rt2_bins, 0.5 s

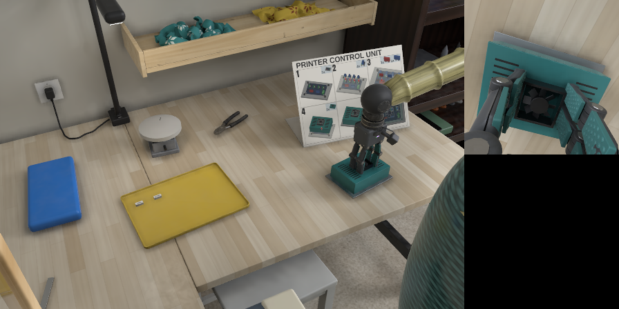R 508 -331 73, 1 0 -100, 22 97 0, 49. Camera 22 687 958, 57 -54 -62, -70 -71 -4

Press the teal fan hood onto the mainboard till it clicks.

0 128 128 128 128 129 129 106
